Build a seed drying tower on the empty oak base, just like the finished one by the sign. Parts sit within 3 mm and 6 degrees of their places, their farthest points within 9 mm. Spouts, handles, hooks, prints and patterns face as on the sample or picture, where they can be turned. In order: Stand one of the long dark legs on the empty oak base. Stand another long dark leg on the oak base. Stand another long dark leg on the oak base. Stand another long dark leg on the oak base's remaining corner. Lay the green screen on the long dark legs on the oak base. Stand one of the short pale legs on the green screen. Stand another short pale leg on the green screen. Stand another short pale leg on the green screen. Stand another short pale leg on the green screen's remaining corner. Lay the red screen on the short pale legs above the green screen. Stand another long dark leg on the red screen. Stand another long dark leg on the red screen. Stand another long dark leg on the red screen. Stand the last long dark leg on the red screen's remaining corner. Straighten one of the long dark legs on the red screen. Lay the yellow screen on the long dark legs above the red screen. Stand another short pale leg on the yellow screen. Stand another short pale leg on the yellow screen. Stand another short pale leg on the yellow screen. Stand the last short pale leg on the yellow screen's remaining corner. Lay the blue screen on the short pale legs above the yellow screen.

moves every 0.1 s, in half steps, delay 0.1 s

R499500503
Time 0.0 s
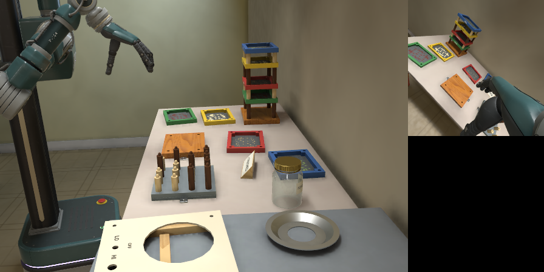C519 R440549544499600500597500525096t515488623i521606624m504606625r487607622l472604602e366555506

hold
Ri501500500r500489501l500498501
Ri502500500m501500500r500458494l502476507
Ri502500500m502500500r502437467l506446496
Rm502500500r503450448l507439468
Rl505462455
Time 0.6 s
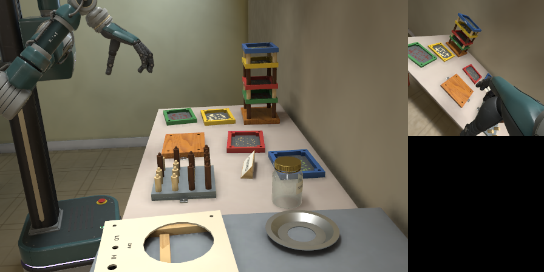C519 R440549545499600500597501525096t515488623i523605624m505606625r488550602l476562605e366555506

Rl501489465
Rl500500486
Rr500501495l501500495
Rl501501497 B504501506
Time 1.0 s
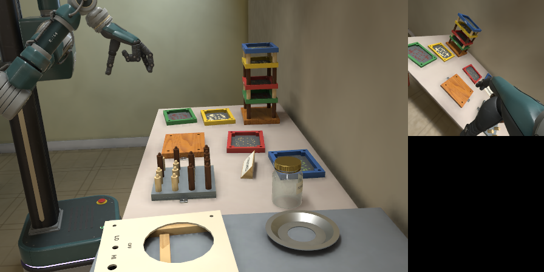C519 R440549545499600500597501525096t515488623i523606624m506606625r490539570l478538563e366555506

Rl500501497 B514503519
Rl500501499 B524505533
B527506536
B518504524
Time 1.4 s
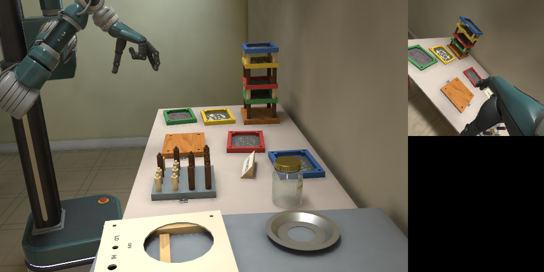C519 R450549553500600500595500531096t515488623i523606624m506606625r490540566l479539560e381555511

hold
R490496497
hold
hold
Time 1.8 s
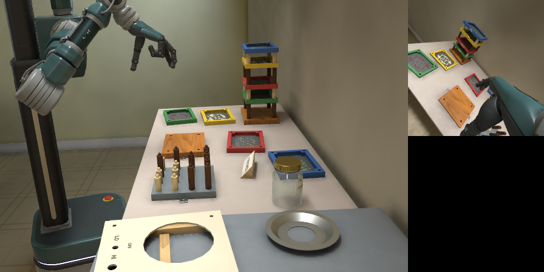C519 R454549557500600500594500533096t515488623i523606624m506606625r490540566l479539560e384555512

hold
hold
hold
hold
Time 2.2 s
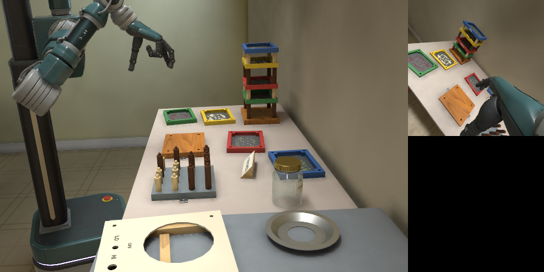C519 R455549557499600500594501533096t515488623i523606624m506606625r490540566l479539560e384555512

R505512483500496500500t500504501i500493501m500496500
R512526462500490500500t500509501i500487501m500491500
R522544437500484500500t500511501i500486501m500488500
R528552422499480498500t500513500i501489500m500488500
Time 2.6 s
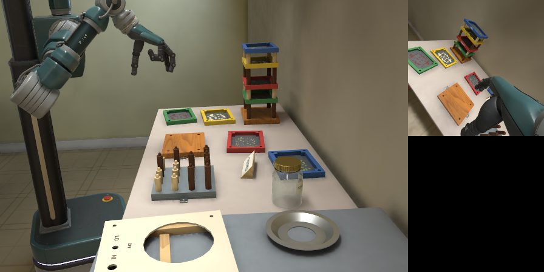C519 R457554550499600500592501539084t515496624i523593626m506598625r490540566l479539560e381558513

R531558413499478498500t500512500i501489500m500488500
R531560413499478498500t500512500i500489500m500488500e481514507
R531560413499478498500t500513500i500489500m500488500e488504502
R529560413497476499500t500512500i500488500m500488500
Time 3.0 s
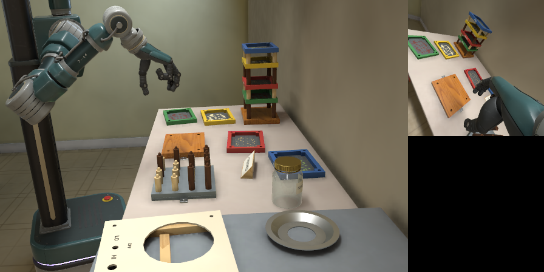C519 R463566533500600501585500552054t515512624i524579626m506582625r490540566l479539560e377562515

R529558413497476499500t500510500i500488500m500488500
R531558415497476499500t500509500i500494500m500488500
R531558415499478498500t500509500i500495500m500495500
R529556420499480498500t500503500m500495500
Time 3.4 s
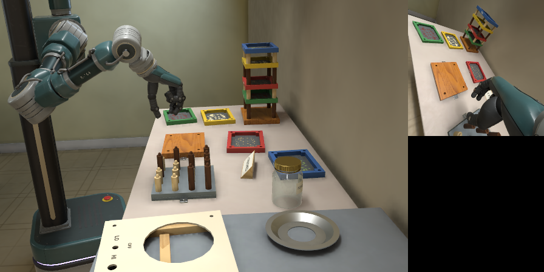C519 R470578515500600501575500566030t515524624i524569626m506569625r490540566l479539560e381561514

R523546434499484498500t500503500
R517530454497486499500t500503499i500497499m500497499l500500499
R508514476t501510497i499494498m500495498r500500497l500500498
R502504493t500501500i500499500m500499500r500500499l500500499
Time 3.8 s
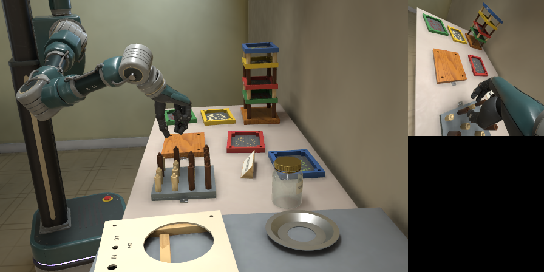C519 R473585504500600500569500573020t515529623i524564625m506565624r490540566l479539559e387558513

Ri500502501m500501501r500500501l500500501
R499498503500500500500l500500501
Rr500500501
Rm500501500
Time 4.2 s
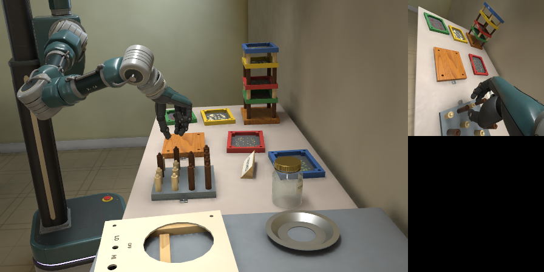C519 R473585504500600500569500573023t515528624i524566626m506566625r490540566l479539560e387558513

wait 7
R497498503
hold
hold
hold
R500516500
R499532498e496502501
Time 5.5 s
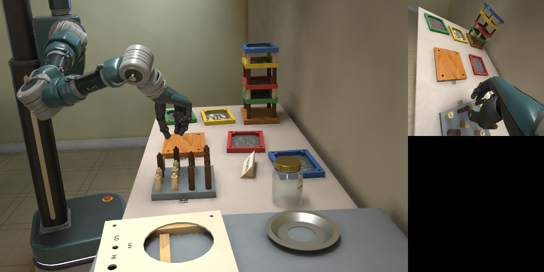C519 R473585505500600500569500573023t515528624i524566626m506566625r490540566l479539560e387558513

R501544497e494504502
R499546498t500503500i500496500m500497500
R500544500t500505500i500494500m500495500
R498538501i500494500m500495500
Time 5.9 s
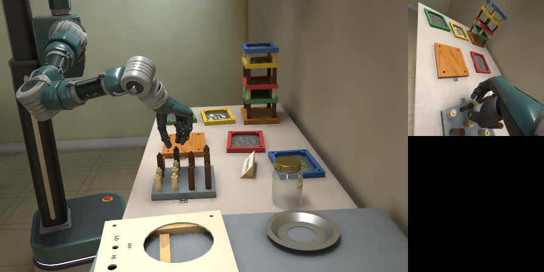C519 R473594504500600500569500573020t515529624i524564626m506565625r490540566l479539560e385560514

R499522503t500504500i500494500m500495500
Rt500504500i500495500m500495500
Rt500504500m500495500
Rt500504499i499497499m500498499
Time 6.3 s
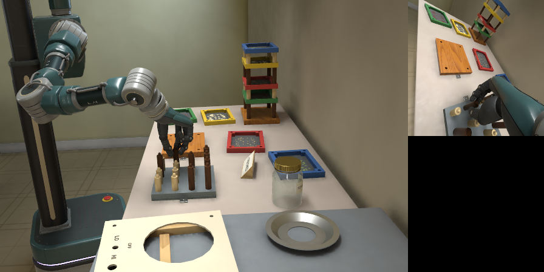C519 R473598504500600500569500573010t515533625i524557626m506559626r490540566l479539560e385561514

Rt501513495i498493497m500494496r500500497l500500498
R501492502t502522491i498489495m500490494l501500497
R500474506t503524490i498488495m499489494r500500497
R502458516t501516494i499492497m499492496r500500497l501501497
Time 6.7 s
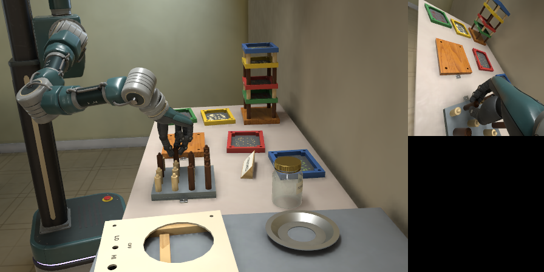C519 R474597504500600500569500573006t515535624i524555625m507558625r490540564l479539557e385561514

R507466550t501515495r500500497
R515482584t501514495i498493497r500500497l500500498e496504501
R518496606r500500497l500500498e494504502
R518500610e498502501
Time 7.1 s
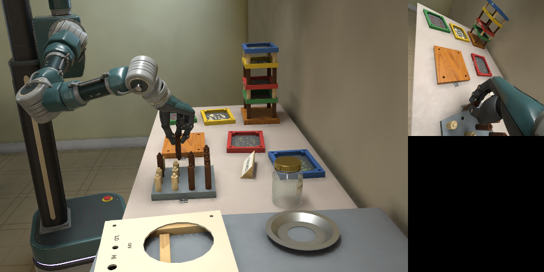C519 R476592515500600500569500573006t515536623i524555625m506558625r490540560l479540555e384561514

R519502612t501517494i498492497m500491496r500501497l500501498
R520500612t502519492i498491496m500490495l500501498
R520498610t502522491i498490496m500488494
R520500610r499501499l500501499
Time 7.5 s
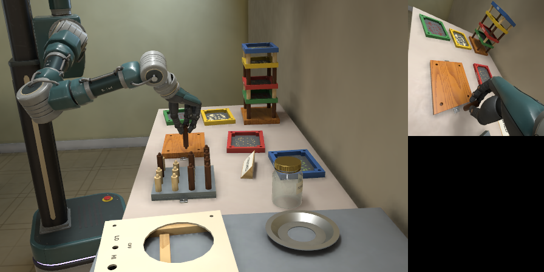C519 R480592537500600500569500573005t515536623i524555625m506558625r491541557l479541552e387561514

R520500610e532476493
R520500612i497490496r499501499
R520498610500500500500
R518498604
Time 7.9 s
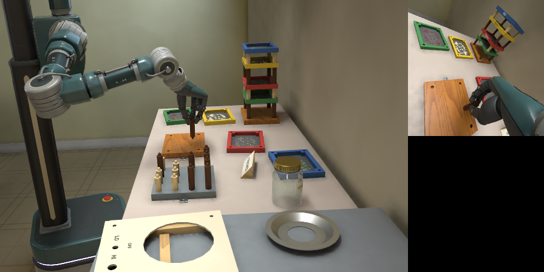C519 R483592559500600500569500573005t515536623i524555625m506559625r490542556l478542551e394555513

R515498584
R509500562
R505498532
R500498513t502518493i498492497m499489495r500501499
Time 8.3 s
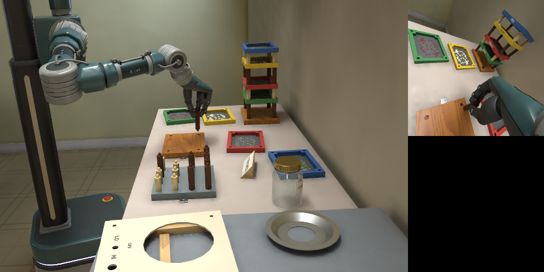C519 R486592574500600500569501573005t515536623i524555625m506558625r490542556l478542551e402547513

Rt501514495i498494498m500491496
hold
Ri498493497
Rm499491496
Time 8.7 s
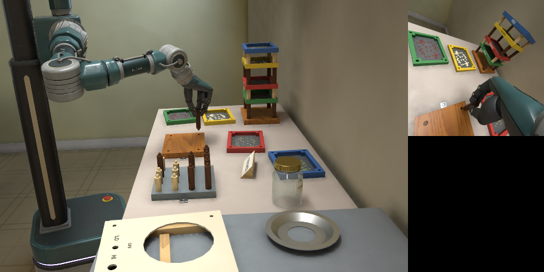C519 R486592575500600500569500573006t515536623i523555625m507559625r490543556l478542551e402547513

hold
hold
R498504505
R496510508
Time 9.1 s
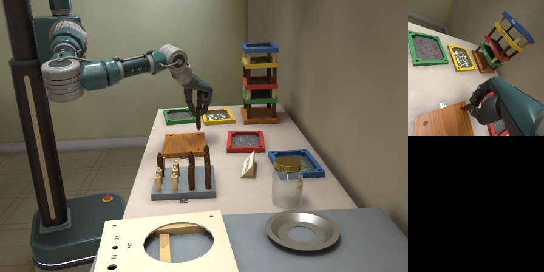C519 R486592575500600500569500573006t515536623i523555625m506559625r490543556l478542551e402547513

R496514508
R497512503
R499512503
R498512501
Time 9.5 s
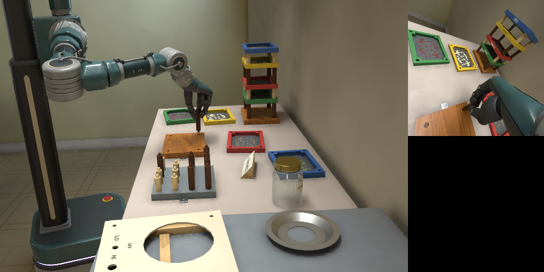C519 R486595576500600500569500573006t515536623i523555625m506559625r490543556l478542551e403547513

R498512501
R498510501
R498508501
R497508499
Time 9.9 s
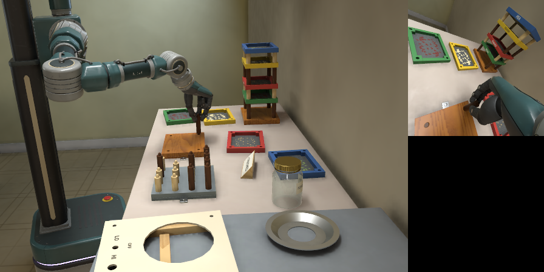C519 R486597576500600500569500573006t515536623i523555625m506559625r490543556l478542551e403547513

R495516498t501515494m500490495
R495522498t501518493i498492497m500489494
R496518499t502520492i498491496m500488494
Rt502522492
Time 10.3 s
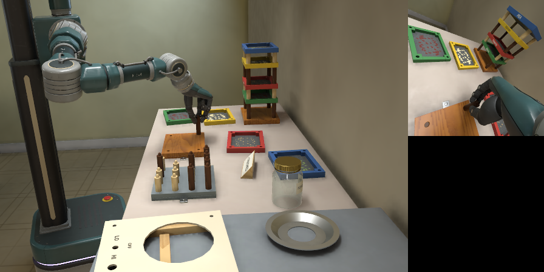C519 R486599576501600500569499573006t515536623i523555625m506558624r490543556l478542551e402548513

hold
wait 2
R497510499
R498506501t501516494i499493498m499491496
R498502501t500506498i500498499m500497498
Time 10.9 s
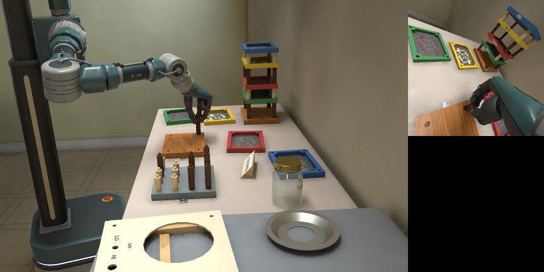C519 R486599576501600500569499573006t515536623i524555625m506559624r490543556l478542551e402548513

Rt500499500i499500500m500500499
R499502503t500498500i499501500m500501500
Rt500498500i499502500m500502500
Rt500498500i500502500
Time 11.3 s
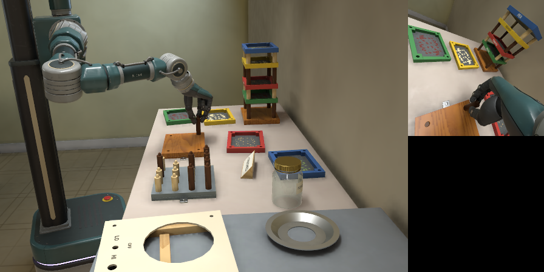C519 R486599576500600500569500573010t515533624i523557625m506560624r490543556l478542551e402548513

Rt500495500i500507500m500505500r500499501l500499501
R496498501t500495500i501509500m500505500r500499502l500499504
Rt500496501m500504501r500498506l500499503
Rr500499504l501499505
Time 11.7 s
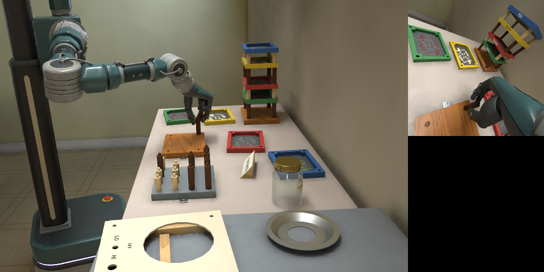C519 R486599576500600500569500573022t515528624i524565625m506565624r490541559l478540554e402548513

Ri500501501l501499504
Rr500500502l501499504
R498486501r500500502
R498462501r500500502
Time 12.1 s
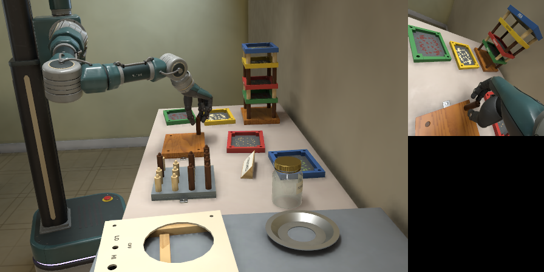C519 R486598576500600500569500573024t515527625i524566626m506566625r490541562l479539559e402548513

R500440483r500500502l500500501e494504500
R503434454r500500502e485512499
R506450421r500500502e477522500
R507478400r500500502e475528502
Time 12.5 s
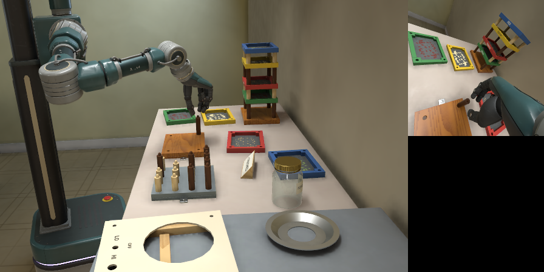C519 R487587568500600500569500573024t515527625i524566626m506566625r490541565l478539559e400550513

R509498388e475526502
R510506384e482520502
R511506386e490512501
R511504386e501504502
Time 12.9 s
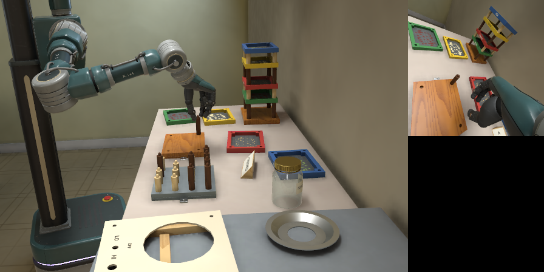C519 R489588545500600500569500573024t515527625i524566626m506566625r490541566l478539559e396554513

R511506388e504496501
R511506388e515488499
R511506388e521480499
R511504388499500498500e529474498
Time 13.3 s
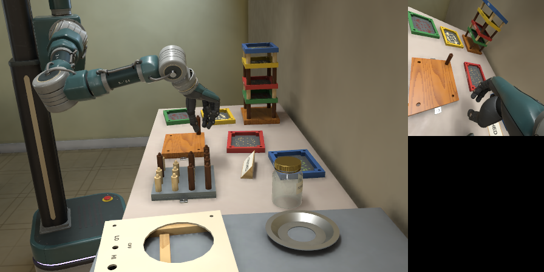C519 R492589522500600500569500573024t515527625i524566626m506566625r490541566l478539559e398553513

R510504401
R505504424
R503500454
R502498480
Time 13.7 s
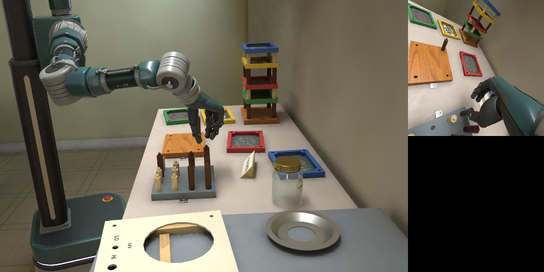C519 R494590505501600501569499573024t515527625i524566626m506566625r490541566l478539559e403548513

R499498496
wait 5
R497498503
hold
hold
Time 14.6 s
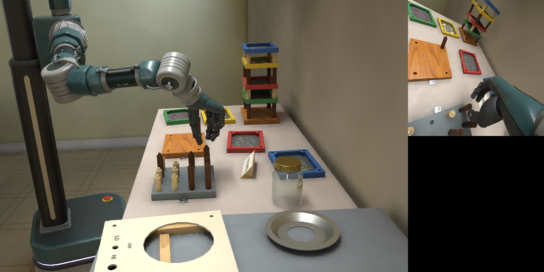C519 R494590505501600500569500573024t515527625i524566626m506566625r490541566l478539559e404548513

hold
R496516501
R496532499t500503500i500496500m500498500
R497542499t500506500i500494500m500495500
R497536499i500494500
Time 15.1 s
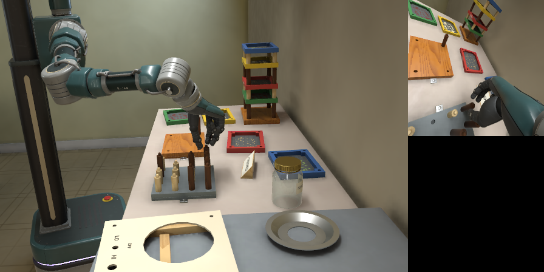C519 R494595504500600500569500573018t515530625i524563626m506564625r490541566l478539559e404549513

R496524501t500505500i500494500m500495500
Rt500505500i500494500m500495500
Rt500505500m500495500
Rt500505498i499497498m500498499
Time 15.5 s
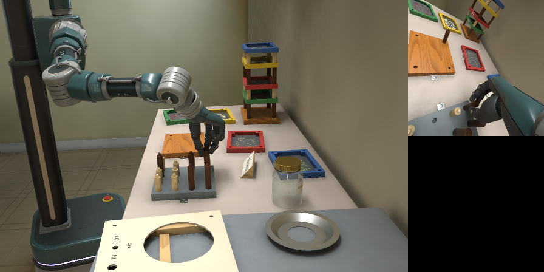C519 R494598504501600500569500573009t515534625i524557626m506559626r490541566l478539559e403550513

R496496501t501514495i498493497m500495497r500500498l501500498
R497492503t502522491i498490496m499491495r500500497
R494472508t502523491i498489496m499490495l501501497
R490456519500498500500t503523490i498489495m499489494r500500497
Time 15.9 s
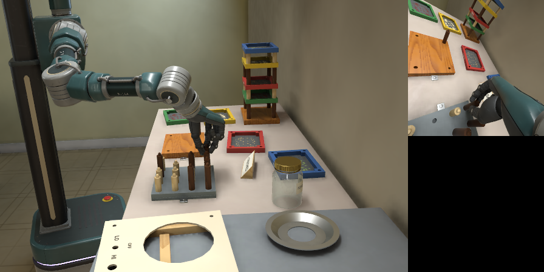C519 R494597505500600500569500573006t515537624i524556625m505559625r490540564l479539557e403550513

R476464551t503523490i497488495m500488494r500500497l501500498e469514496
R460484584r500500497l500500498e447536500
R450498605i497489496m500487494r500500497l500500498e437546503
R449498607t502522491l500500498e441542506
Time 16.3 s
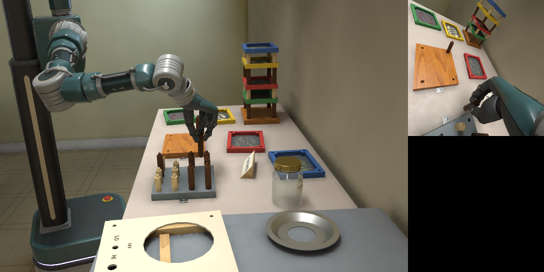C519 R487592519501600500568500573005t515538624i524555625m505559625r490540560l479540555e394556513

R451500608501500502500r500501497l500501498
R451500608
R451500608
R451500607r500501498l500501498
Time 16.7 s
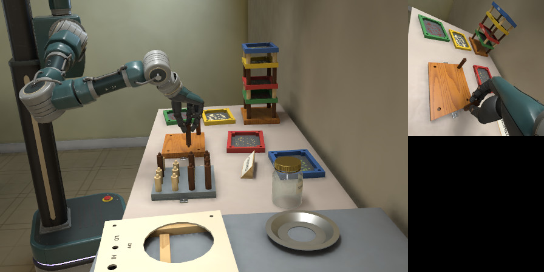C519 R478592540500600500568500573005t515538624i524555625m505559625r490541558l478541553e385562515

R451500608500500500500e470512504
R453500608
R453500608
R456500603
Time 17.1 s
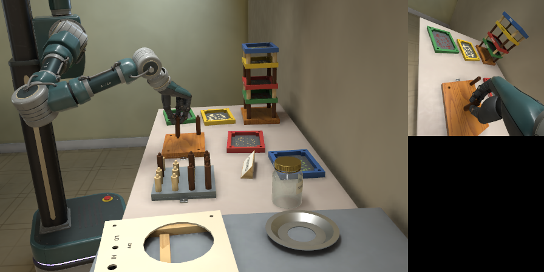C519 R468592561500600500568500573005t515538624i524555625m505559625r490542556l478542551e380564516

R462500584
R471500561
R484500533
R495500515
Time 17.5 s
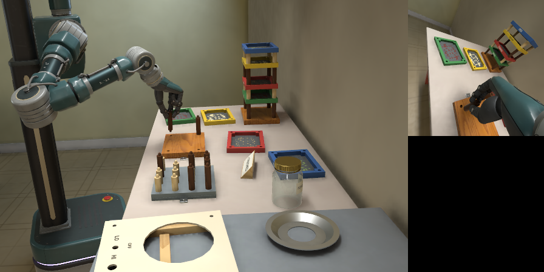C519 R462592575500600500568500573005t515538624i524555625m505559625r490542556l478542551e379565516

hold
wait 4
R500500500
hold
hold
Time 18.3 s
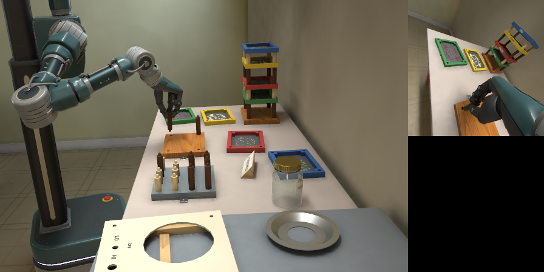C519 R462592575500600500568500573005t515538624i524555625m505559625r490542556l478542551e379565516

hold
R502506506
R503512508
R503514508
R499512504
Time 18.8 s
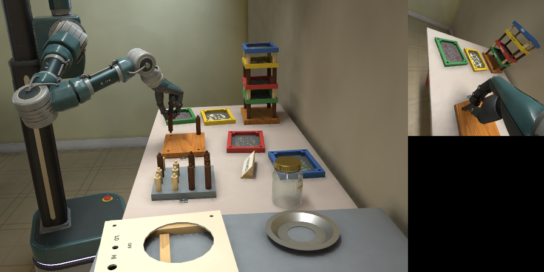C519 R463594575500600500568500573005t515538624i524555625m505559625r490542556l478542551e380565516

R499514503
R498514501
R498512501
R498508501
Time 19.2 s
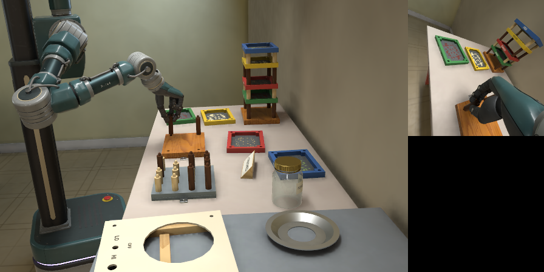C519 R463597576500600500568500573005t515538624i524555625m505559625r490542556l478542551e379566516

R497508499
R497512497e491494499
R497516497e491496499
R497518497t501522491m500486493r499501500e492500501
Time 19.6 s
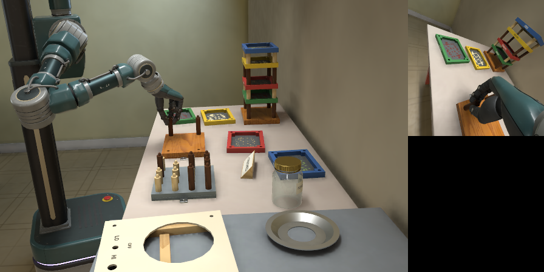C519 R462598575501600501568499573005t515537624i524555625m505559625r490542556l478542551e378565516

Re495506504
R499516498
R499516498t503523490m501488495
hold
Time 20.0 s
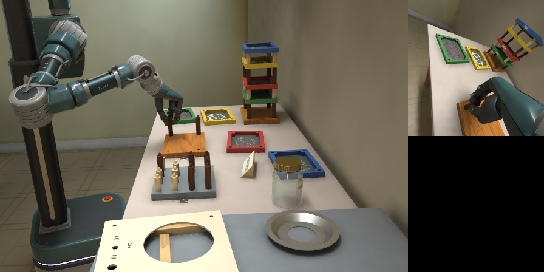C519 R462599575502600501568498573004t515538623i524555625m505560625r490543556l478542551e377565516

hold
hold
R497520499
R497522499
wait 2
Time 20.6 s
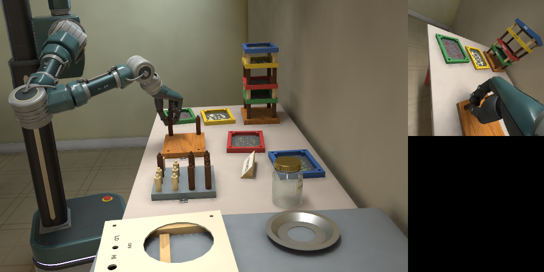C519 R462599575502600501568498573004t515538623i524555625m506560625r490543556l478542551e377566517

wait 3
R500514500
R500506500t502517493i498492496m500490496
R501504502t501506498i499497499m500496499
R499502503t500499500i500501500m500501500
R499500503t500499500
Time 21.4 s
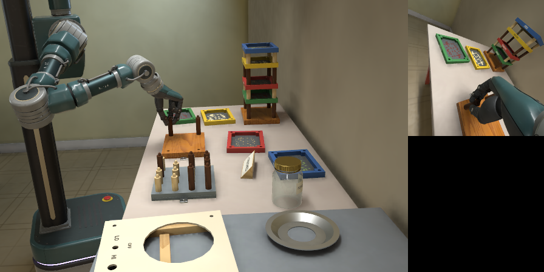C519 R462599575501600501568499573006t516537623i524556625m506560625r490543556l478542551e378565516

Rt500499500i500501500m500502500
R501498502t500498500i500502500m500502500
R499492503t500494500i500507500m500506500r500499501l500499501
R499470503t500492501i500510500m500507500r500497503
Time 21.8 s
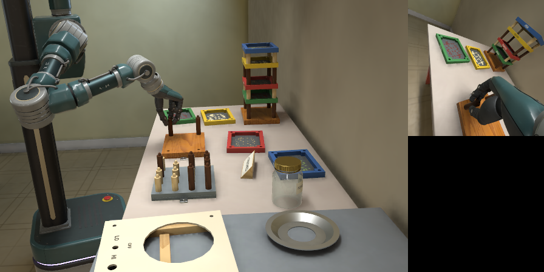C519 R462598575500600500568500573011t515535624i524558625m506563625r490543556l478542551e378565516

R499448496t500494501i499508500m500504500r500498506l501498505
R500436470i499503500m500499500r500499504l501499504
R500440441r500500503
R498464411r500500502l501499503
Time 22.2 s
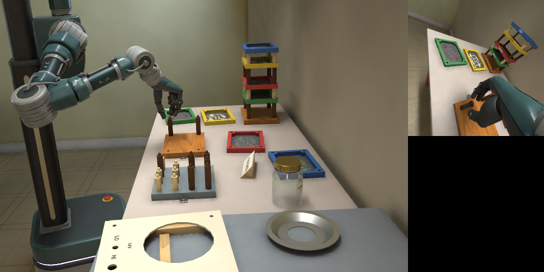C519 R463589571501600500568499573024t515528625i524566625m506568625r490540561l478540555e378565516

R499488396
R499504388r500500502l501499503e473508507
R500506386r500500502l500500502e480500503
R500508387r500500502
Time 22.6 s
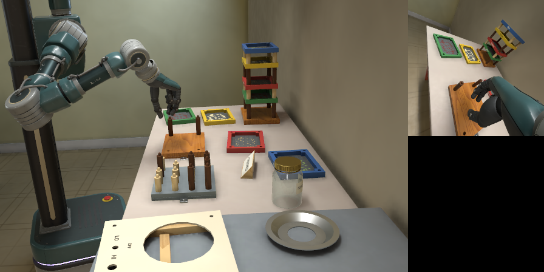C519 R463586550500600501568499573024t515528625i523566625m506566625r490540564l479538558e373566517

R500508387r500500502
R500508387
R500506387
R501506389
